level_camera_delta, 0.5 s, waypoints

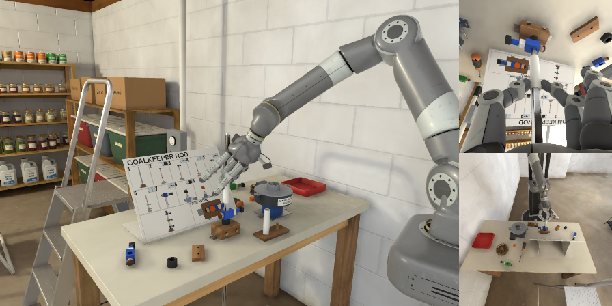R 3 337 1091, -45 86 25, -57 -6 -82, 15, tips 0 -20 175, 30 95 177, 0 18 177, -30 106 172. Base. Camera 546, 1 22 98, 100 -2 0

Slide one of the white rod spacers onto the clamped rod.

R500531499500500500485t500515494i500500500m500476489r500502499 B500500500
